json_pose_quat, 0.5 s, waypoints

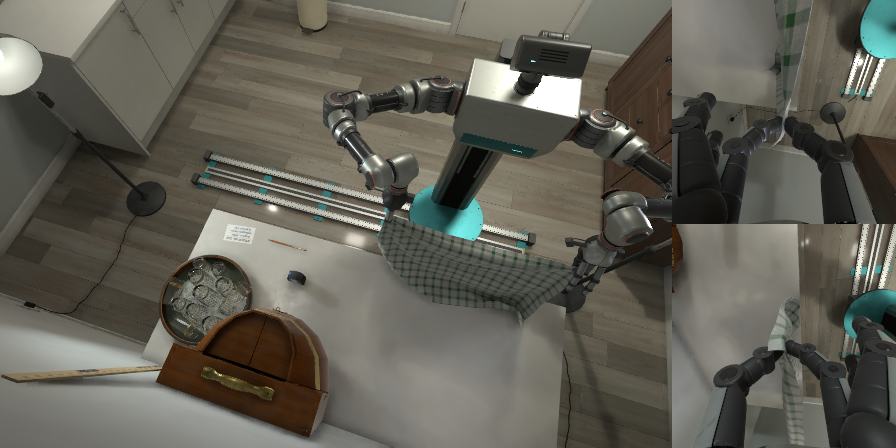R 536 -302 1159, 17 0 -98, -98 0 -17, 0, tips 0 -9 145, 23 77 145, 0 7 148, -23 78 145. L 537 284 1159, 18 0 -98, -98 1 -18, 0, tips 0 8 146, 23 -77 145, 0 -7 148, -23 -78 145. Base. Camera 1069 -283 2272, -37 -15 -92, -31 95 -3
{"right": {"position": [0.536, -0.302, 1.159], "rotation": [0.062, -0.703, 0.706, -0.061], "gripper": 0.000, "thumb": [0.000, -0.009, 0.145], "index": [0.023, 0.077, 0.145], "middle": [0.000, 0.007, 0.148], "ring": [-0.023, 0.078, 0.145]}, "left": {"position": [0.537, 0.284, 1.159], "rotation": [0.061, -0.702, 0.707, -0.064], "gripper": 0.000, "thumb": [0.000, 0.008, 0.146], "index": [0.023, -0.077, 0.145], "middle": [0.000, -0.007, 0.148], "ring": [-0.023, -0.078, 0.145]}, "base": [0.000, 0.000, 0.000]}

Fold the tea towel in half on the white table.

{"right": {"position": [0.508, -0.302, 1.260], "rotation": [0.075, -0.703, 0.703, -0.073], "thumb": [0.000, 0.019, 0.129], "middle": [0.000, -0.034, 0.118], "ring": [-0.023, 0.077, 0.145]}, "left": {"position": [0.508, 0.284, 1.260], "rotation": [0.080, -0.702, 0.703, -0.077], "thumb": [0.000, -0.020, 0.128], "index": [0.023, -0.078, 0.145], "middle": [0.000, 0.034, 0.117]}, "base": [0.000, 0.001, 0.001]}
